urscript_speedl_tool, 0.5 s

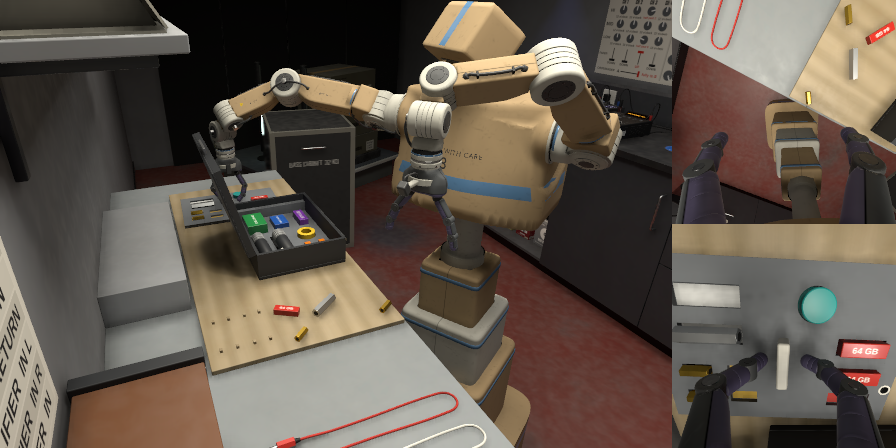R -359 641 1486, 0 100 0, 94 0 34, 38, tips 0 -27 146, 0 27 146. L 170 457 873, 0 100 0, -79 0 61, 126, tips 0 75 146, 0 -74 147. Base. Camera 686, 0 45 90, 100 1 0

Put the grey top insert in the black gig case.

speedl(in_tool([0.000, 0.000, 0.004, 0.00, 0.00, 0.00]), a=5) # right
rq_move(215) # right
set_thumb([0.000, 0.011, 0.001]) # right
set_index([0.000, -0.011, 0.000]) # right
speedl(in_tool([0.000, 0.000, 0.000, 0.00, 0.00, 0.00]), a=5) # left
rq_move(0) # left
set_thumb([0.000, 0.000, 0.000]) # left
set_index([0.000, 0.000, 0.000]) # left
set_base([0.000, 0.000, 0.000])
